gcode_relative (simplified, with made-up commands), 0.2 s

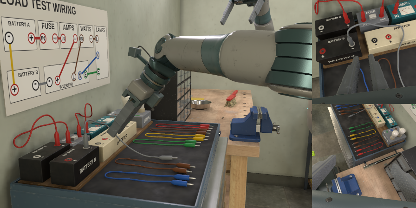R 391 -314 428, 33 55 -77, 86 -51 0, 128. L 678 364 115, 62 -7 -79, -11 -99 0, 21. Base. Camera 362 1097 344, 26 -94 -20, -96 -27 -1

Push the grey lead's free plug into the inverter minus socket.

T2 G91 G1 X-19.8 Y-18.0 Z-2.5 A1.2 B11.2 C2.7 S21.2
